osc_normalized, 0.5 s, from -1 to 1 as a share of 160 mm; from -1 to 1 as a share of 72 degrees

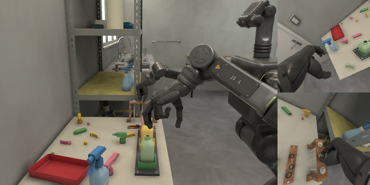R 506 -396 147, 0 0 -100, 86 -50 0, 2, tips 15 33 125, 16 56 127, 6 43 74, -10 40 66, -22 39 60. L 429 328 292, 0 0 -100, -100 0 0, 68, tips 15 -5 124, 24 -88 125, 6 -89 125, -10 -40 66, -22 -39 59. Base. Camera 488 976 564, 3 -96 -26, -100 -3 0

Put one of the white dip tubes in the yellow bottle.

[-0.002, 0.001, 0.235, 0.000, 0.000, 0.000, 1.00, 0.005, 0.030, -0.010, 0.003, -0.020, -0.015, 0.005, 0.000, -0.031, 0.005, -0.001, -0.030, 0.008, 0.000, -0.032, 0.000, 0.000, 0.000, 0.000, 0.000, 0.000, -0.42, 0.000, 0.000, 0.000, 0.000, 0.000, 0.000, 0.000, 0.000, 0.000, 0.000, 0.000, 0.000, 0.000, 0.000, 0.000, 0.000, 0.000, 0.000]
